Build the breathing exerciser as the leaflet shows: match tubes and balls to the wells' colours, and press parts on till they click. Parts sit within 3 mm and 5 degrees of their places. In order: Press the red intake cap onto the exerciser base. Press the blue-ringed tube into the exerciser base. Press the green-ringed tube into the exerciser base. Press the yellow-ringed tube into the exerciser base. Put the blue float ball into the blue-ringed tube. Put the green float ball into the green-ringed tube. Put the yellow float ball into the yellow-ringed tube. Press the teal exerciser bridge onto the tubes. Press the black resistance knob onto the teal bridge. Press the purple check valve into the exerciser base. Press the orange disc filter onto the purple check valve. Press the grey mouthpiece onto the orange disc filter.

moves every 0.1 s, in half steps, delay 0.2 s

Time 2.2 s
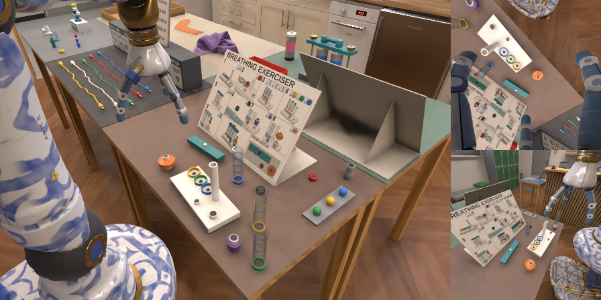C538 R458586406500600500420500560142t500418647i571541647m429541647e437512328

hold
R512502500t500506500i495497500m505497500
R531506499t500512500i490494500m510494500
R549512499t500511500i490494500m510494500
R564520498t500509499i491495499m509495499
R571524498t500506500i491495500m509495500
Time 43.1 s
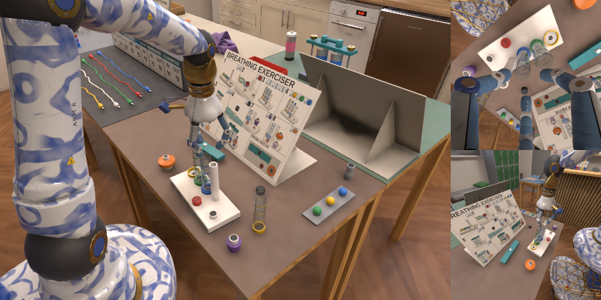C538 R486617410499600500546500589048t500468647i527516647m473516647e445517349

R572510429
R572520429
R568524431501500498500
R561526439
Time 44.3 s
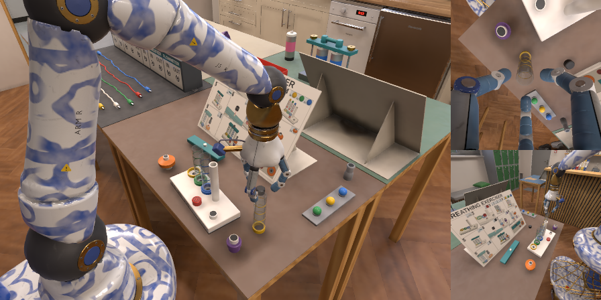C538 R516625379500600500546500589048t500468647i527516647m472516647e455518348

R503532499t500504499i496498499m503498499
R503538499t500507497i492495497m508495497
R503532499t500502500i499499500m501499500
R501520498t500503499i496498499m504498499
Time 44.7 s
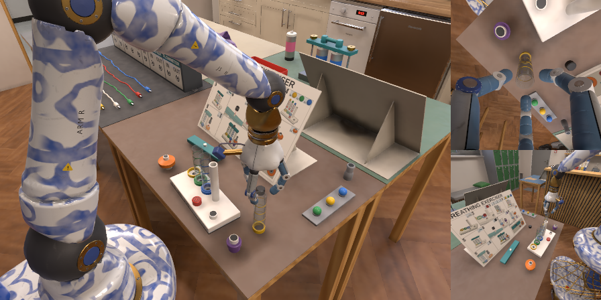C538 R516628379500600500546500589043t500470647i525515647m474515647e456518349

Rt500499501i502501501m498501501
Rm499501501
Rt500501501i499500501m500500501
Rt500504501i497498501m503498501
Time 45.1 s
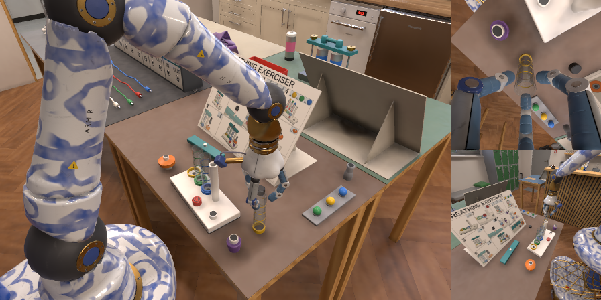C538 R516633379500600500546500589035t500474646i522513646m478513646e458520352

Ri496498500m504498500
Rt500505500i495497500m504498500
Rt500506500i495497500m505497500
Rt500506500
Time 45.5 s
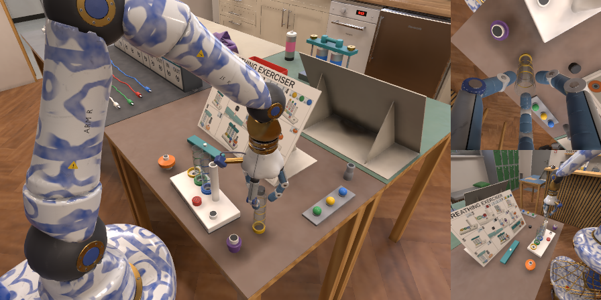C538 R516633379500600500546500589032t500476647i520512647m479512647e458520352

Rt500502499i498499499m502499499
Rt500505497i493496496m506496496
Rt500506497i492495496m507495496
hold
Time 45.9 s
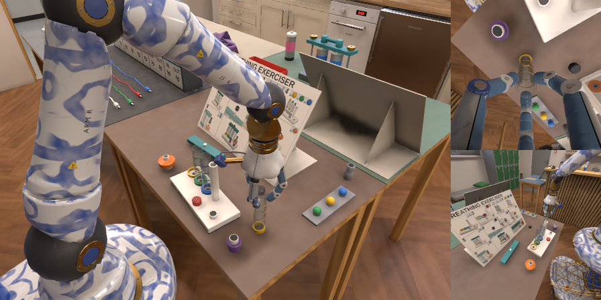C538 R516633379500600500546500589026t500480648i518511648m481511647e458520352

hold
R499482502t500509496i488493494m511494495
R500468504t500514493i482489490m518490491
R495466520t500515492i481489489m519490490
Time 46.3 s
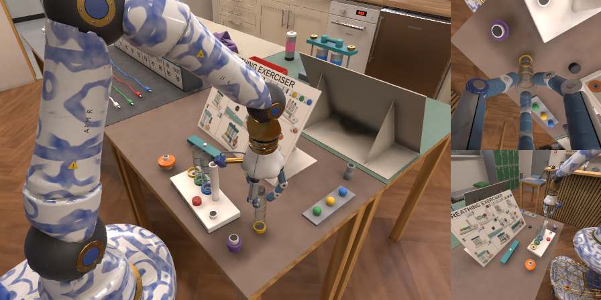C538 R516633379500600500546500589025t500480647i517510647m481511646e458520352

R492472542t500515493
R487472566m518489490
R481470584t500514494
R474470592
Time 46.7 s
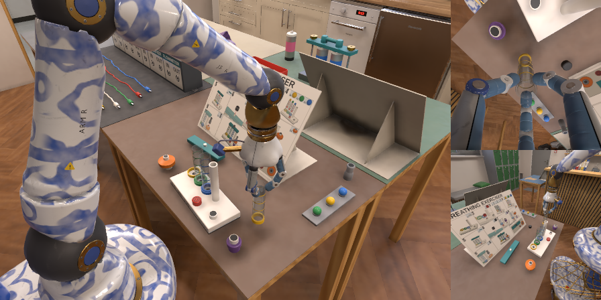C538 R515627384500600500546500589024t500481646i517510646m482511646e456519350

R468472595
R462474593
R456476590
R449478586
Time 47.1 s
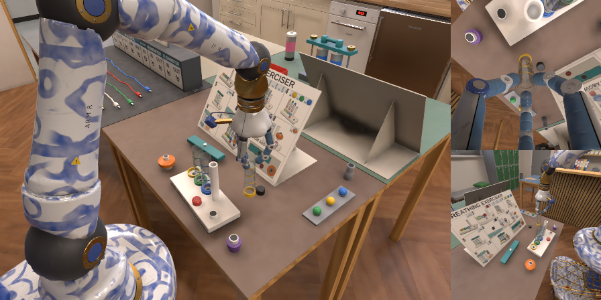C538 R510621402500600500546500589024t500481646i517510646m482511646e454520356

R440480583
R430484572
R420488562
R413496542
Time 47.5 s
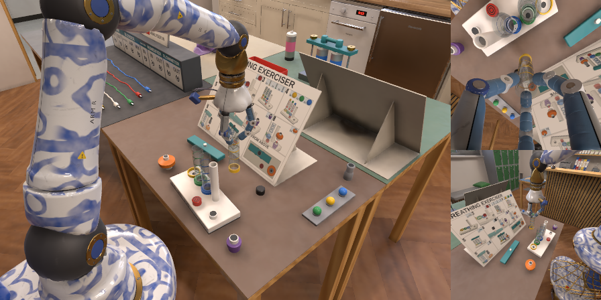C538 R499616421500600500546500589024t500481646i517510646m482511646e451523362

R408504523e461494496
R414512501500500500500
R427516485
R455520483
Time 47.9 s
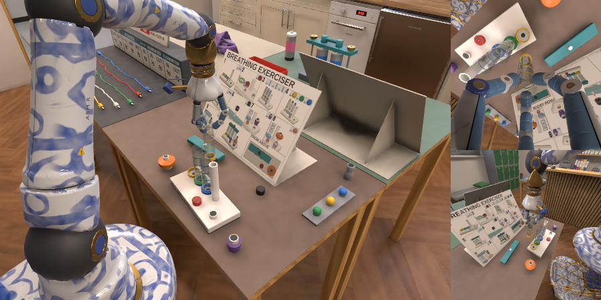C538 R481615430500600500546500589024t500481646i517510646m482511646e444522364

R478522490
R493514496
hold
hold
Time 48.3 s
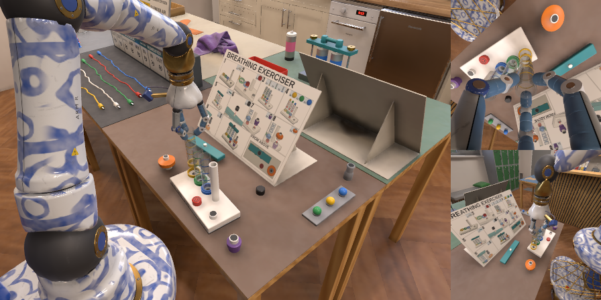C538 R470619428500600500546500589024t500481646i517510646m482511646e440521361

R500500500
R500502500
R503512499502500501500t500515492i480489488m519488489
R504524498t500515493
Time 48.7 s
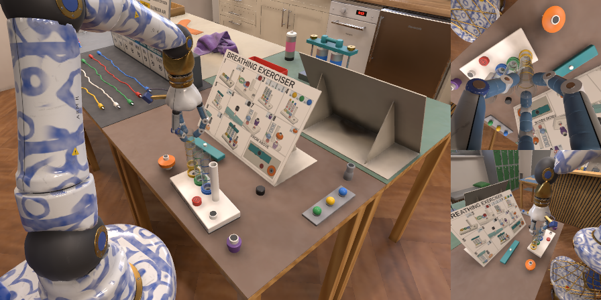C538 R470620428500600500546500589024t500481646i517510646m482511646e440521361

R504528498502500501500
R501526498
R500522500
R500522500
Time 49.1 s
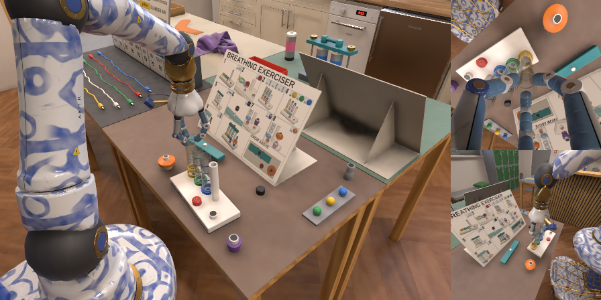C538 R471624427500600501546500589023t500481646i516510646m482510646e440521362

R500522500
R500524500t500513494i483490491m517490491
R500524500t500515493i481489489m519489489
Rm519489490
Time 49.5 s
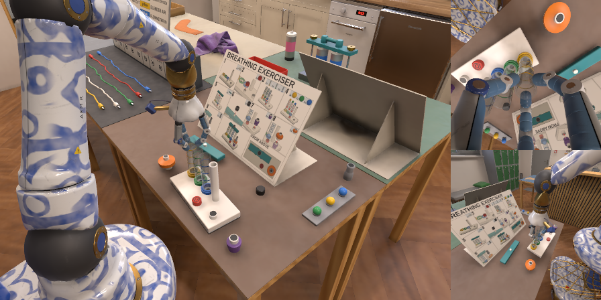C538 R471627427500600501546499589023t500481646i516510646m482510646e441522364

hold
hold
R500508500t500512495i486492494m514492494
R500498500t500509497i489494496m511494496
R500494500t500507497i492495497m508496497
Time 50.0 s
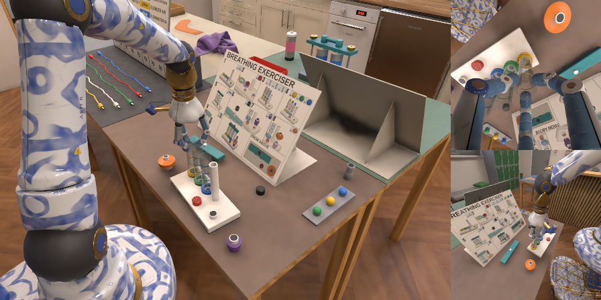C538 R471628427500600502546499589023t500480646i516510645m482510645e441522364

R500494500t500506498i493496498m507497498
R500494500t500504498i495497498m505498498
Rm505498498
Ri495497498m504498498
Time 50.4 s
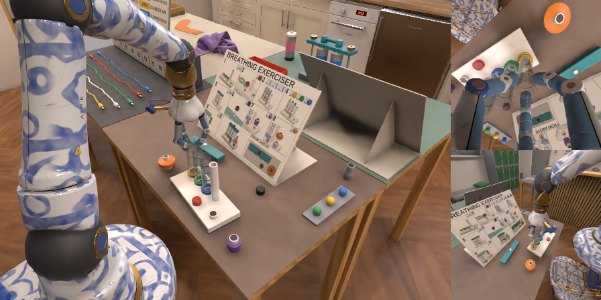C538 R471627427500600501546499589025t500479647i517510646m481510646e441522363

Ri496498498
Rt500503499i497499499m503498499
Rt500501500i499499500m501499500
Rt500499500i501500500m500501500
Rt500499500m499501500
Rt500498500i502501500m499501500
Rt500498500m498501500
Rt500497500i503502500m498501500
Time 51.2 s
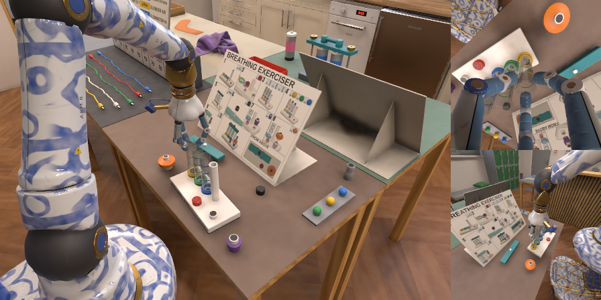C538 R471627428500600501546499589029t500477647i519510647m480511647e441522363

Ri503502500
Rm499501500
hold
R500496500t500498500i502501500m498501500
R501476498t500497500i503502500m497502500
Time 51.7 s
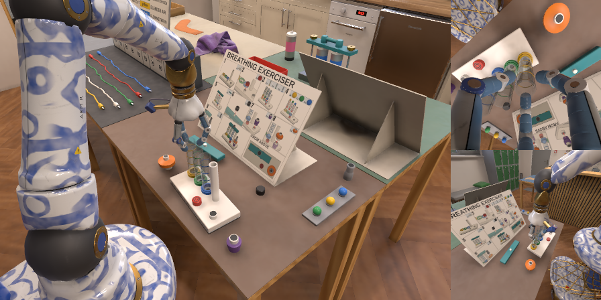C538 R471627428500600501546499589035t500474647i522512647m478513647e441522363

R501454498
R501446498
R500454500
R499472502
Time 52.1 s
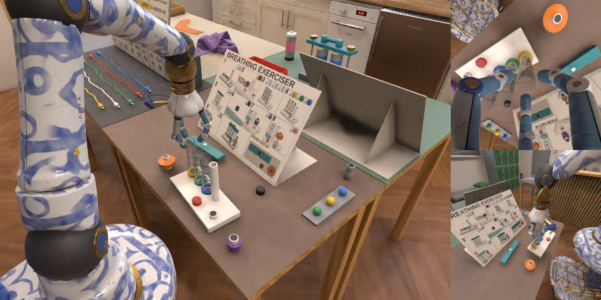C538 R471622427500600501546499589041t500472647i524514647m475514647e440521361

hold
hold
hold
B501498495
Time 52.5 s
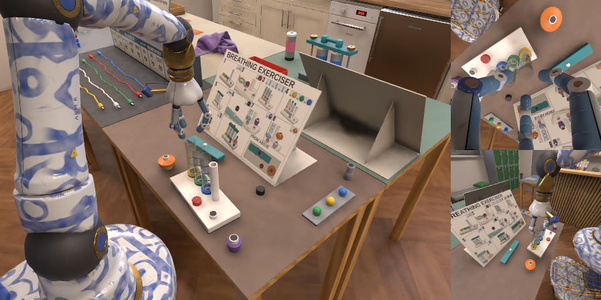C538 R471615428500600501546499589042t500471647i525515647m475515647e440520358

B503492482
B506485465
R504500497 B508479449
B509474439
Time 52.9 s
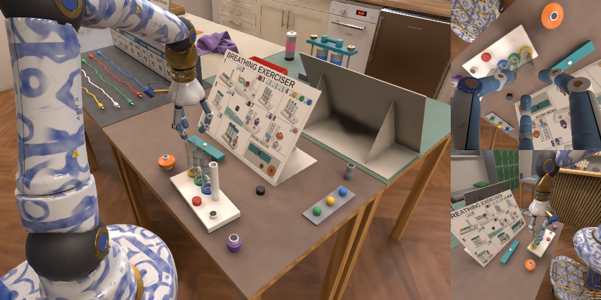C538 R474616426500600501548499588042t500471647i525515647m475515647e443520358

B509473438
B509475443
B507481454
B505488471
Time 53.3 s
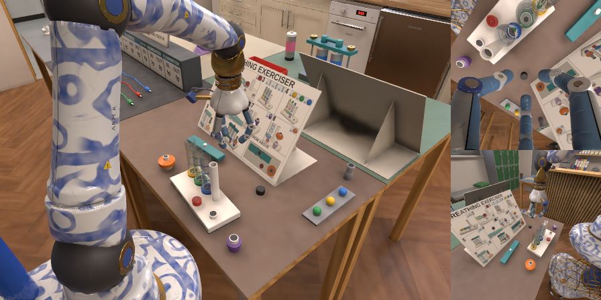C538 R503616413500600501562499579042t500471647i525515647m475515647e460520351

hold
hold
hold
hold
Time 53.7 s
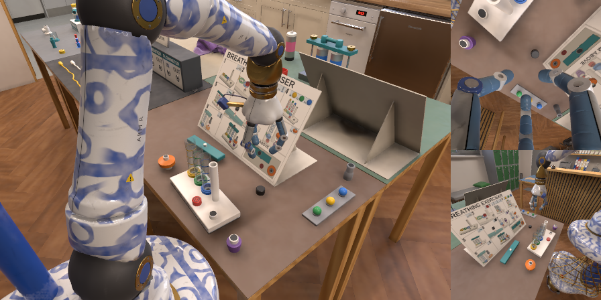C538 R518616404500600501568499573042t500471647i525515647m475515647e469520346

R519496499m501500500
R538496497
R565504498
R583514497500496500500
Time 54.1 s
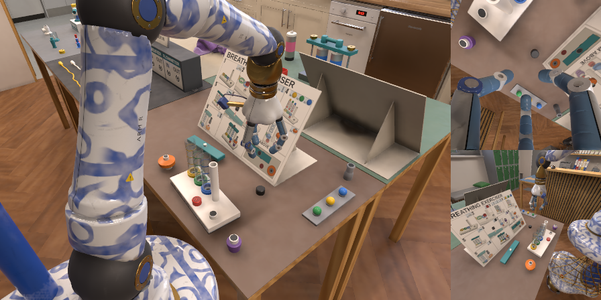C538 R519615404500600501568499573042t500471647i525515647m475515647e470520347

R596528498500486500500
R598538498500476500500
R595548500501472498500
R593556501501472498500
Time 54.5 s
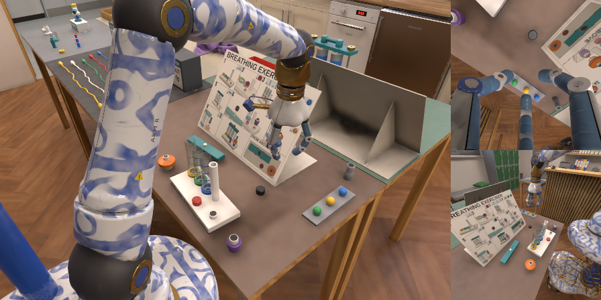C538 R535618404499600501565500576042t500471647i525515647m476515647e478525353

R588558504501472498500
R585562506501470498500
R585562506501470498500
R583562505502472499500
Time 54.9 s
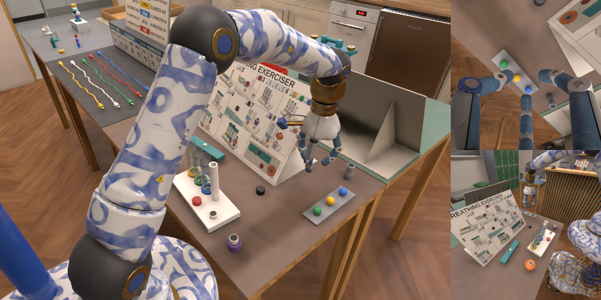C538 R554629404499600500548501587042t500471647i525515647m476515647e493536360

R577556506502474499500
R567550505501478498500
R546540506501484496500
R526532503501490496500
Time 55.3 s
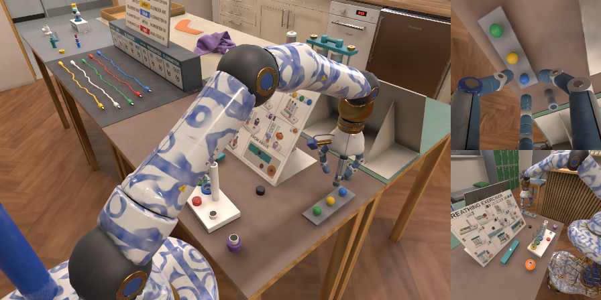C538 R572642405499600500530501596042t500471647i525515647m476515647e508551363

R508516502
hold
R499500502
hold
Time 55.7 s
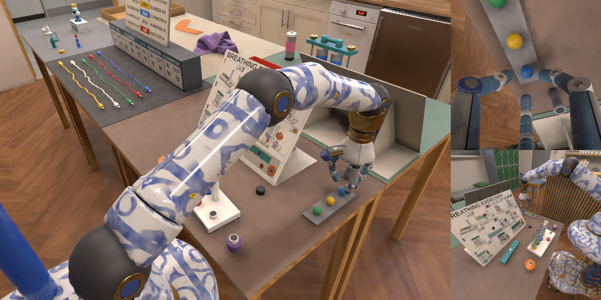C538 R578649406500600500522500598042t500471647i525515647m476515647e513559364

R500502500t500504500i497498500m502498500
R494512498t500503499i497498499m503498499
R490526499t500507497i492495497m507495497
R492532500t500501500i499500500m500499500
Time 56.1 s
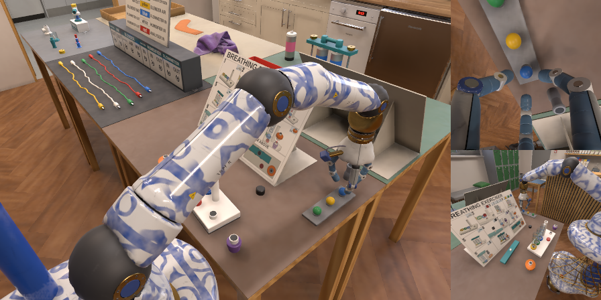C538 R578649406500600500522500598040t500472647i525514647m476514647e513559364

R496530501t500503499i497498499m503498499
R500518500t500499501i501501501m499501501
Rt500501500i498499500m502499500
Rt500504499i494497498m505497498
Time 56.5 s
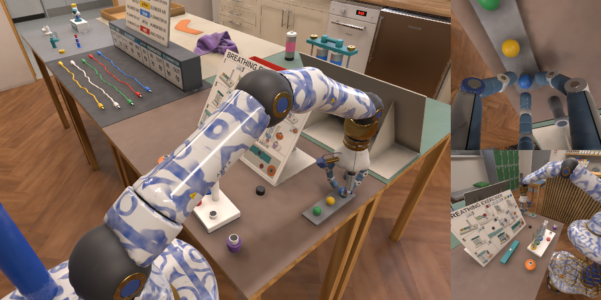C538 R577655406500600500522500598031t500476646i520512646m479512646e513561365

Rt500501500i499499500m501500500
Rt500503499i496498499m504498499
Rt500502501i499499502m501500502
hold
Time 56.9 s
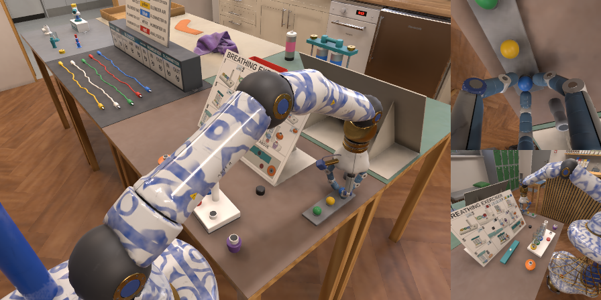C538 R577656406500600500522500598025t500479645i517510645m482510645e513561365

Rt500502501i498499501m501499501
Rt500504500i496498500m503498500
Rt500504500i495497500m504498500
Rt500501500i498499499m501499500
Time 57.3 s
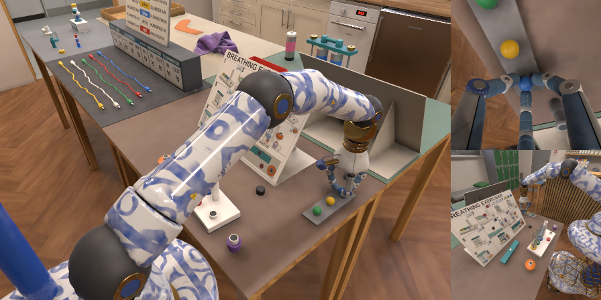C538 R577656406500600500522500598021t500481646i516509647m484510646e513561365

Rt500503498i495497496m505497497
Rt500505497i493496495m507496496
hold
Ri494496497m506497497
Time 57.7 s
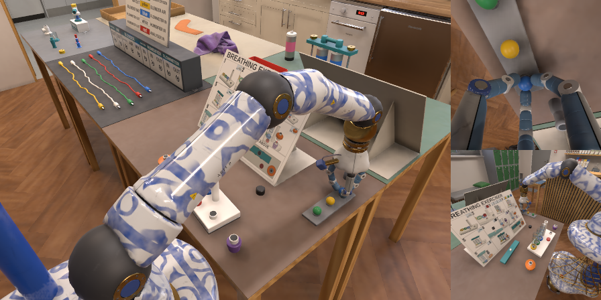C538 R577656406500600500522500598019t500482646i514508646m485509646e513561365

hold
hold
hold
hold
hold
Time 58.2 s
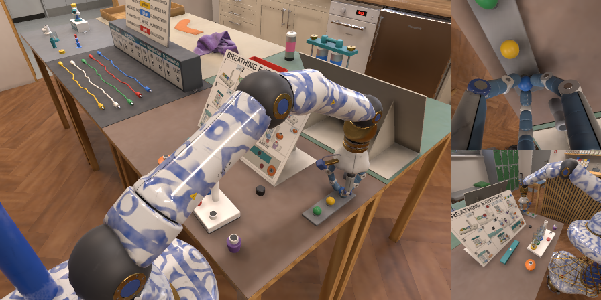C538 R577656406500600500522500598018t500483646i514508646m485509646e513561365

hold
R498482499
R494464498
R475456502500502500500
R453456504499504502500
R428450506499506502500
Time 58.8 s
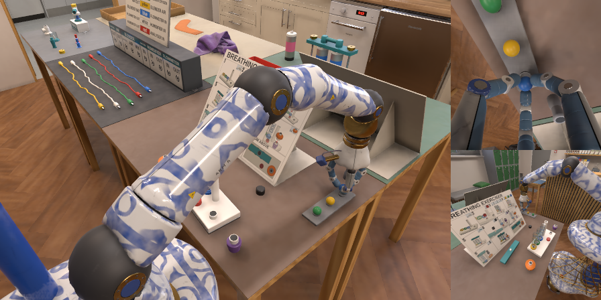C538 R576651406500600500522500598018t500483646i514508646m485509646e512559365

R413444508500508500500
R405440506500508500500e425426493
R403442506499508502500
R400442505499508502500i494497498
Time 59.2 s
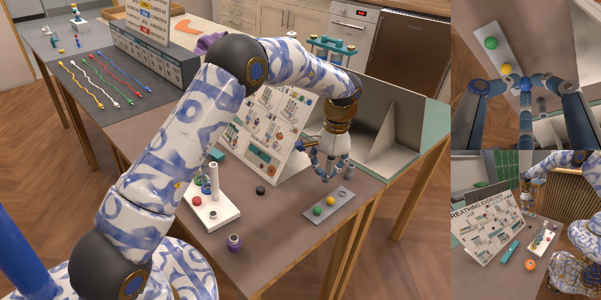C538 R560641407501600501527499596018t500483646i514508646m485509646e502545363

R400446503498510501500
R398450502498510501500
R396452502499508502500
R395456499499508502500
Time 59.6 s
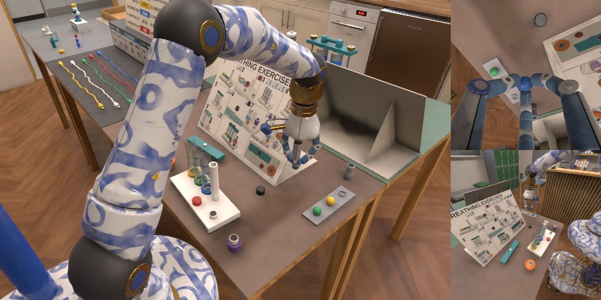C538 R540629408501600501533499594018t500483646i514508646m485509646e486532359

R393462499499508502500
R390468500498508501500
R390472502498508501500
R388476502498508501500
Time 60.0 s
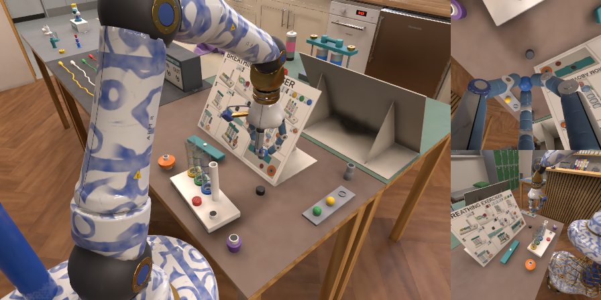C538 R518620408501600501538499592018t500483646i514508646m485509646e473522351

R387482504499508502500
R398488502499508502500
R410494504499508502500
R439504503
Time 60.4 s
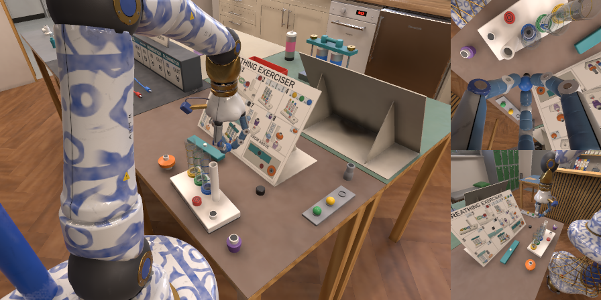C538 R494616409501600501544499590018t500483646i514508646m485509646e464517343

R467512502
R487512501
R496506501499500502500
R500500500
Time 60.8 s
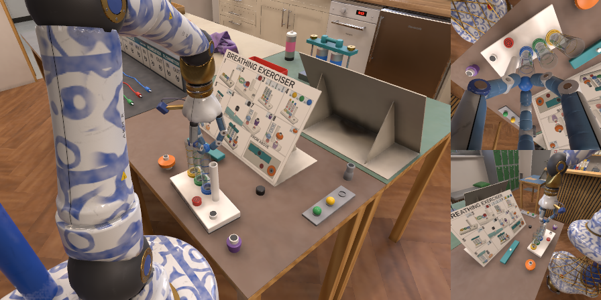C538 R483617410500600500546499589018t500483646i514508646m485509646e460516340

hold
hold
hold
R500508500
R498518501
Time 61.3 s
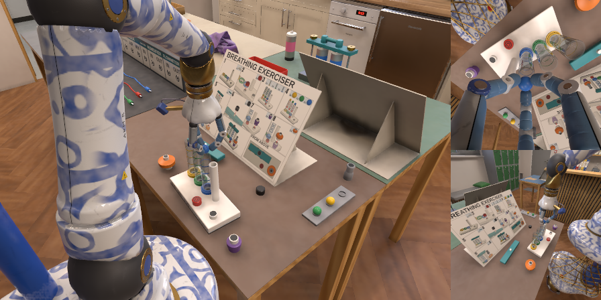C538 R483617410500600500546500589018t500483646i514508646m485509646e460516341

R498522501
R499520502t500503499i496497498m504497498
Rt500501499i498499499m501499499
Rt500499500i501500500m499500500
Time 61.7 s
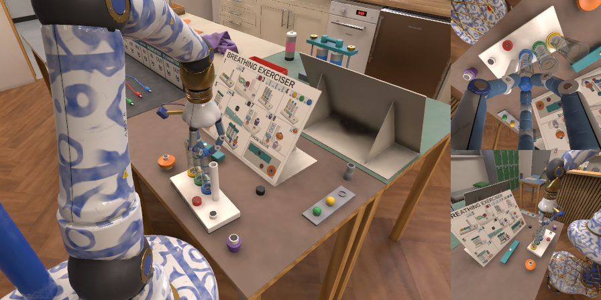C538 R482621410500600500546500589018t500483646i514508646m485509646e460517342

Rt500499500i501501500m499501500
R500500500t500498500i502501500m499501500
Rt500498500i502501500m498501500
Rt500498500i502501500m498501500
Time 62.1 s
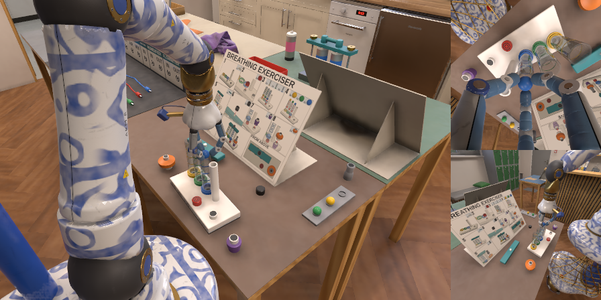C538 R482622410500600500546500589021t500481646i516509647m483509646e460517343

Ri503502500
Rt500499500
Rt500499500m499501500
hold
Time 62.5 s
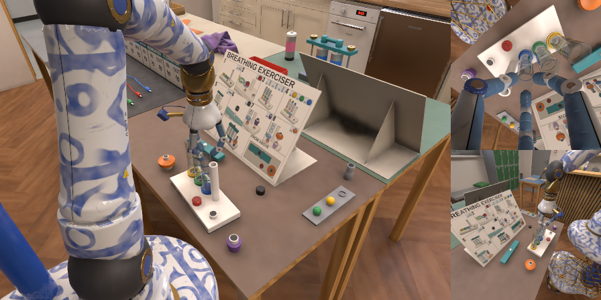C538 R482622410500600500546500589026t500479646i518510647m482510646e460517343

hold
hold
R501484498
R505470497t500497500i503502500m497501500
R523470491500502500500t500493500i505503500m494503500
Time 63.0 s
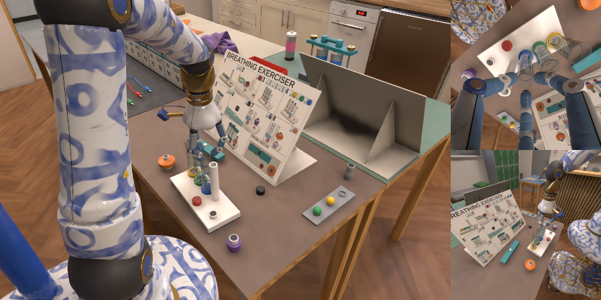C538 R482622410500600500546500589028t500478646i519511647m481511646e460517343

R545482485500504500500i505503500
R573494475500508500500
R589500469500510500500
R597510469500510500500
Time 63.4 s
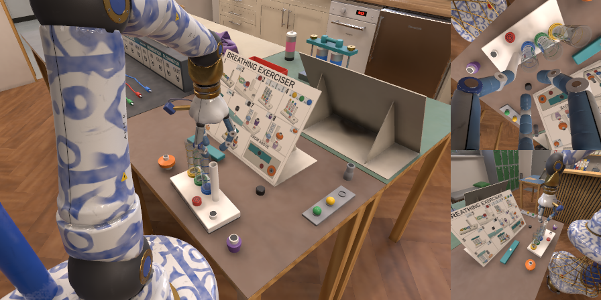C538 R489617408500600501548500588039t500472646i524514647m476514646e461516340

R597518469498508499500
R597528469498508499500
R596536471501510498500
R591542474501510498500e534522536
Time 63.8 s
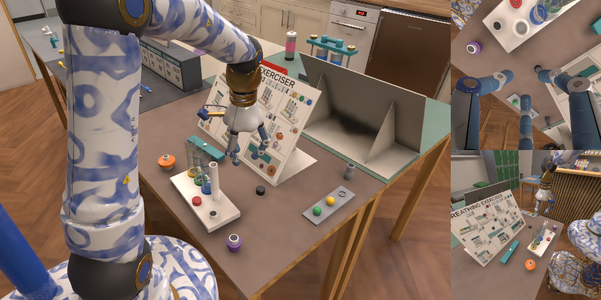C538 R509619401499600500554501584041t500471646i525514647m475514646e467517342

R589548476501510498500
R588554478501510498500
R586556479501510498500
R584558480501508498500
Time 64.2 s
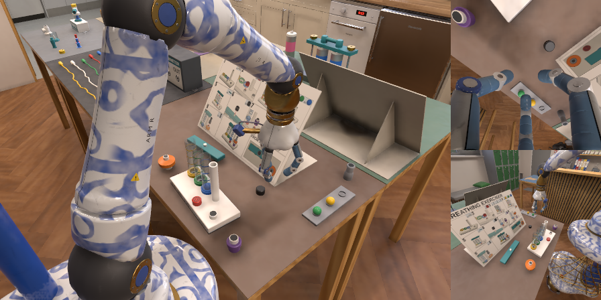C538 R529629395499600500560500580041t500471646i525514647m475514646e475522349

R584558480501508498500
R577552481501508498500
R566546484501508498500
R544538491501506498500
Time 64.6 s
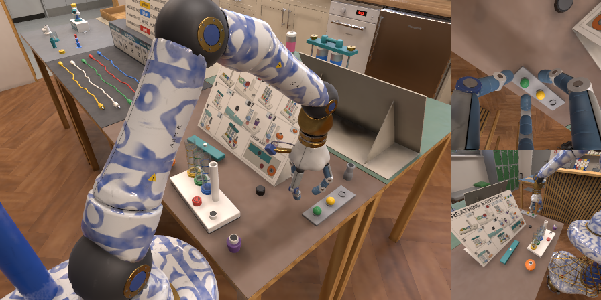C538 R547641391499600500565501576041t500471646i525514647m475514646e487530356

R524530496
R509516498
hold
hold
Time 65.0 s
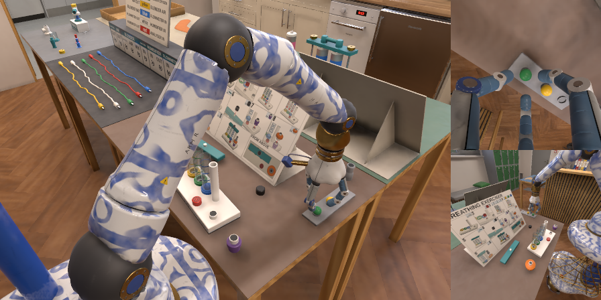C538 R555649389500600500567500574041t500471646i525514647m475514646e496537359

hold
R500516500t500504500i496498500m504498500
R500530500
R502536501t500504500
